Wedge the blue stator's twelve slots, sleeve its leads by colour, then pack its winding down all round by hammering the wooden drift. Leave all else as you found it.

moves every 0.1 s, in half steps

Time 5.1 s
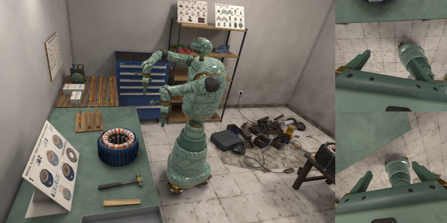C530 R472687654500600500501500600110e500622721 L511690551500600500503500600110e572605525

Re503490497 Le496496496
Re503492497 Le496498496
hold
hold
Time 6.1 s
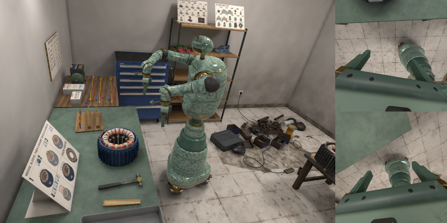C530 R472687653500600500501500600110e500620720 L511690551500600500503500600110e571605524

R510502496490510493500e500504511
R517504494486514489500e500510520
R521502490482518485500e502510527
R525502486476524479500e500518531
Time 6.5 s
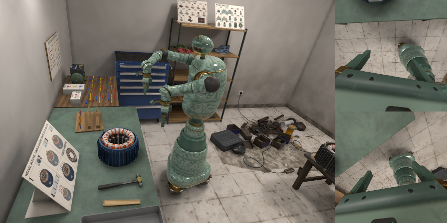C530 R474688652506599492509508599110e500622724 L511690551500600500502500600110e571605524

R528498483472532475500e502522538
R530492482469538469500e503528542
R528484480465542462500e507528549
R524476482462550456500e512534559
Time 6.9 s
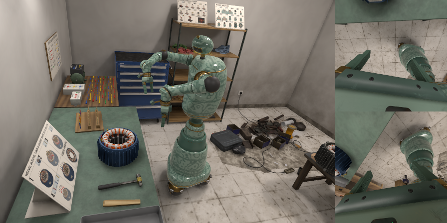C530 R481686648523590463541525588110e501628733 L511690551500600500503500600110e571605524

R518466482460556452500e514538562
R510454487459562445500e519538566
R497442494457566438500e526538571
R482434504457570429500e533542572
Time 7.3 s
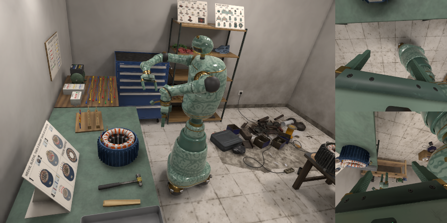C530 R483677645529563428584520551110e505635747 L511690551500600500503500600110e571605524

R465430519456574422500e538544572
R448430538456576417500e546540576
R432432560454576410500e554538576
R421442582454576404500e561534575
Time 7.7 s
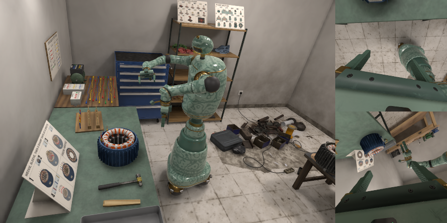C530 R472662653506522403595469499110e515643763 L511690551500600500503500600110e571605524

R413456605453576400500e568530573
R411476626450576397500e574526570
R416496647447574394500e579518568
R427518664445574394500
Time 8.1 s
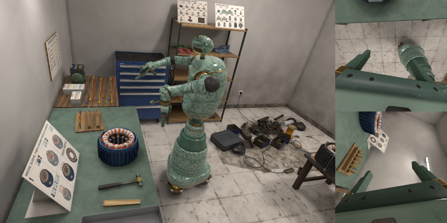C530 R453657679459501409537409482110e530648778 L511690551500600500502500600110e571605524

R445538674443574396500
R467556678445574397500
R489570681445574400500
R515580681445574405500
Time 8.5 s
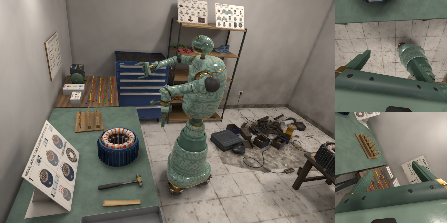C530 R445668717422517440463410523110e548646789 L511690551500600500502500600110e571605524

R539584677449576410500
R563582672453578414500
R585576664456580420500
R607566651462582425500
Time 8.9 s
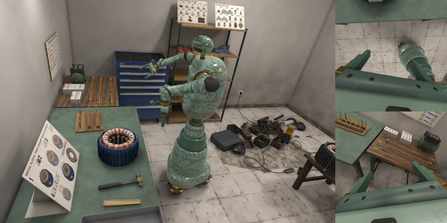C530 R457686754420554475449461577110e566637796 L511690551500600500502500600110e571605524

R622556638466582429500
R632542623469578435500
R638528603474574441500
R639514584477570446500e558446493
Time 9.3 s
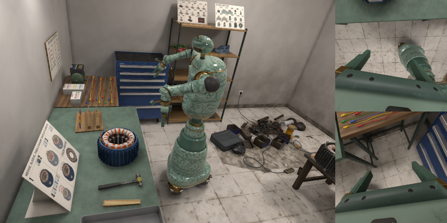C530 R485695780446584498493498600110e582627797 L511690551500600500502500600110e571605524

R635504566480566452500e555446490
R627496550484562456500e547454487
R616488536486554460500e542462486
R603484524489546466500e537466486
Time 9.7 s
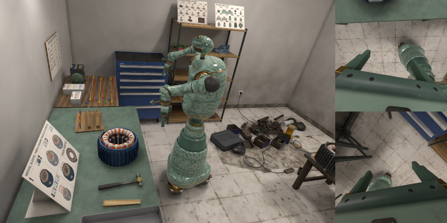C530 R512695792477597504539506592110e593616794 L511690551500600500502500600110e571605524

R589482515490540470500e530472487 L500498500
R575484510491534475500e525476489
R559486505493528482500e520480489
R544488504494520486500e514486491
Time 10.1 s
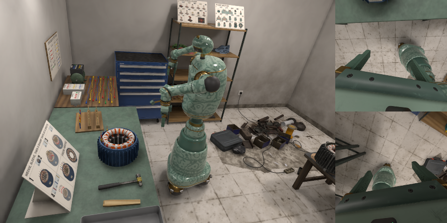C530 R528691794495600501562502578110e600610791 L511690551500600500502500600110e571605524

R531490503497514489500
R516494501
R506498500
hold
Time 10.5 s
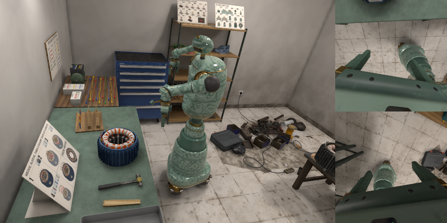C530 R533690794500600500567500574110e601609790 L511690551500600500503500600110e571605524

hold
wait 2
L504500501501498499500e504512496
L507500504503494497500e508526491
L509502508504490499500e514536489
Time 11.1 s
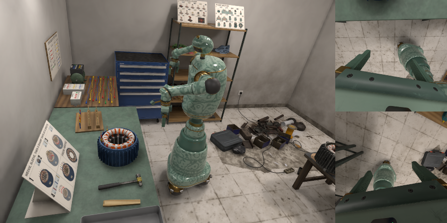C530 R533690794500600500567500574110e601609790 L512690552501600501499499600110e572607523

L506504514507490499500e513546487
L503504520507492496500e506556486
L500504525507494496500e501558487
L496502533506496497500e493564490
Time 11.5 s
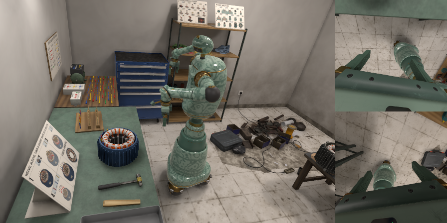C530 R533690794500600500567500574110e601609790 L512691556503600506493494600110e574618520

L490498538e482560493
L483494540501502499500e467554496
L480490537499506499500
L477488534496508501500
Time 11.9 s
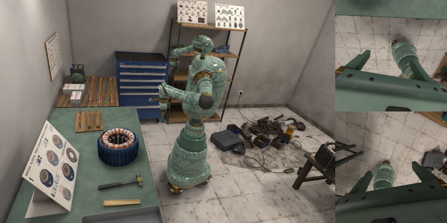C530 R533690794500600500567500574110e601609790 L509689564503600506496494600110e568630520

Re500500500 L477486531494508503500e458530506
L477484526493508504500e460516506
L480482520493506504500e466508506
L486486514494504503500e476508504
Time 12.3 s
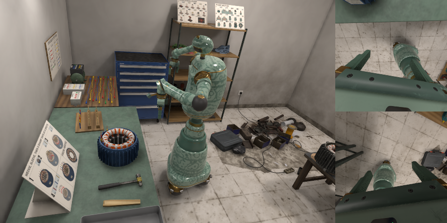C530 R532690794500600500567500574110e601609790 L504686569501600501501499600110e559635521

L493492507496504501500e487504501
L497496503499502501500
hold
hold
hold
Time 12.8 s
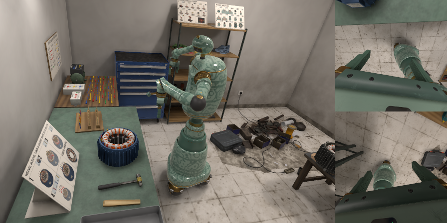C530 R533690794500600500567500574110e601609790 L504685570500600500502500600110e557635522

B501500501
B503501504
B505502509
B509502515
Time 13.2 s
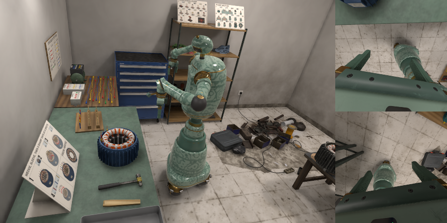C530 R529690793500600500565500576110e598609790 L504685568500600500500500600110e558635521

B512503520
B515504524
B517505529
B520506533
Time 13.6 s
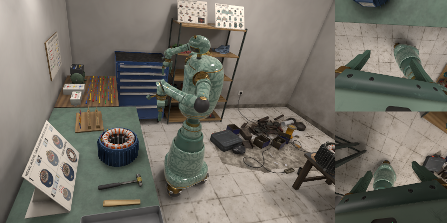C530 R514690787500600500560500580110e582609789 L504685561500600500494500600110e562635517

B523507537
B525508541
B527509545
B529509548
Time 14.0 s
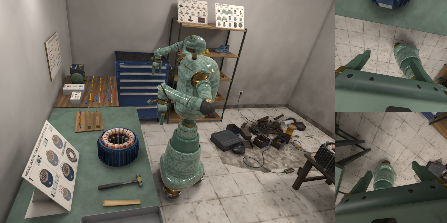C530 R488690774500600500550500586110e556609783 L506685548500600500482500598110e568635511

B530510551
B532511554
B533511556
B534511557
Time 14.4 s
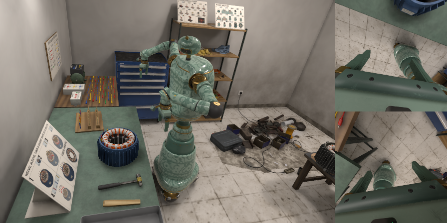C530 R454690748500600500534500594110e523609772 L512686529500600500464500593110e578635505

B535511558
B536512560
B537512560
B537512561
